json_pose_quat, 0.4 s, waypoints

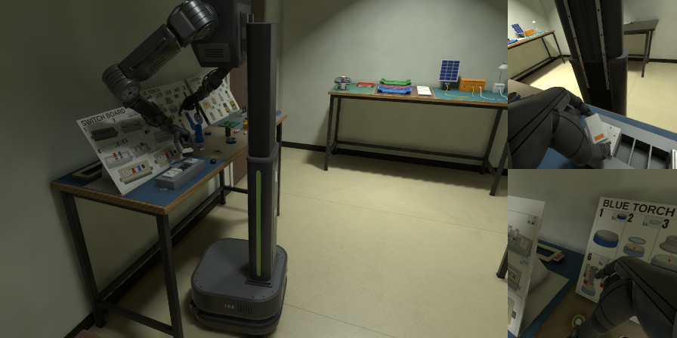R 298 -197 170, 1 59 -80, 100 -5 -3, 61, tips 13 -11 103, 13 89 104, 5 37 62, -8 33 56, -18 33 50. L 196 97 90, -30 37 -88, 78 63 0, 25, tips 13 -15 104, 13 -68 105, 6 -37 53, -9 -35 47, -18 -35 43. Base. Camera -351 1301 567, 19 -90 -40, -98 -21 -1
{"right": {"position": [0.298, -0.197, 0.170], "rotation": [0.224, -0.692, -0.651, -0.218], "gripper": 0.061, "thumb": [0.013, -0.011, 0.103], "index": [0.013, 0.089, 0.104], "middle": [0.005, 0.037, 0.062], "ring": [-0.008, 0.033, 0.056], "little": [-0.018, 0.033, 0.050]}, "left": {"position": [0.196, 0.097, 0.090], "rotation": [0.225, -0.417, -0.874, -0.107], "gripper": 0.025, "thumb": [0.013, -0.015, 0.104], "index": [0.013, -0.068, 0.105], "middle": [0.006, -0.037, 0.053], "ring": [-0.009, -0.035, 0.047], "little": [-0.018, -0.035, 0.043]}, "base": [0.000, 0.000, 0.000]}

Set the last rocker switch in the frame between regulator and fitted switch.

{"right": {"thumb": [0.013, -0.010, 0.103], "ring": [-0.009, 0.034, 0.055]}, "left": {"position": [0.193, 0.126, 0.091], "rotation": [0.198, -0.592, -0.766, -0.154], "gripper": 0.010, "thumb": [0.015, -0.036, 0.099], "index": [0.015, -0.048, 0.101], "middle": [0.006, -0.038, 0.053], "ring": [-0.009, -0.036, 0.047]}}
